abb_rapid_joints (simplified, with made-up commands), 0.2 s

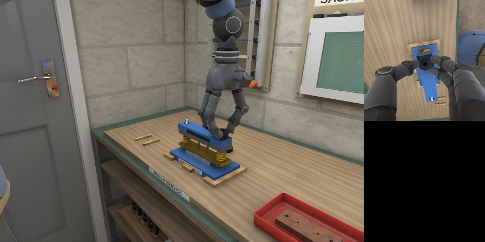R joints 122 18 -111 99 -75 29 -18, 751 -1 927, -1 0 -100, -99 -12 1, 25, tips 0 -24 176, 15 24 178, -15 22 177. Torso joints 466. Camera 450 -556 1170, 29 90 -34, 95 -32 -2
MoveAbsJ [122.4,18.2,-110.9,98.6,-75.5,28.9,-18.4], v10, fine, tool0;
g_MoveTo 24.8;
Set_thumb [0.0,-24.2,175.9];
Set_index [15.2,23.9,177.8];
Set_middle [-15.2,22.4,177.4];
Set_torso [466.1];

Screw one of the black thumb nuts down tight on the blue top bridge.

MoveAbsJ [120.7,18.6,-108.4,98.4,-78.2,27.3,5.5], v50, fine, tool0;
g_MoveTo 9.8;
Set_thumb [0.0,-14.3,172.5];
Set_index [15.2,16.4,175.7];
Set_middle [-15.2,15.7,175.5];
